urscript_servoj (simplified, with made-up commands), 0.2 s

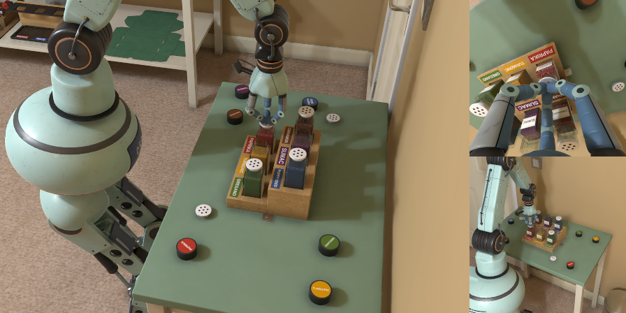R joints 5 19 119 1 35 -30, 397 -36 125, -1 0 -100, 91 41 -1, 0, tips 0 -8 141, 6 2 141, -5 2 141. Torso joints 275. Base. Camera 318 -1093 954, 0 74 -67, 100 0 0
servoj([0.0874, 0.3251, 2.0773, 0.0197, 0.6096, -0.5291])
rq_move(255)
set_thumb([0.000, -0.008, 0.141])
set_index([0.006, 0.002, 0.141])
set_middle([-0.005, 0.002, 0.141])
set_torso([0.275])
set_base([0.000, 0.000, 0.0000])

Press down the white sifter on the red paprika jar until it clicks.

servoj([0.0887, 0.3510, 2.0763, 0.0263, 0.5861, -0.5364])
set_thumb([0.000, -0.002, 0.139])
set_index([-0.005, -0.002, 0.136])
set_middle([0.006, -0.003, 0.135])
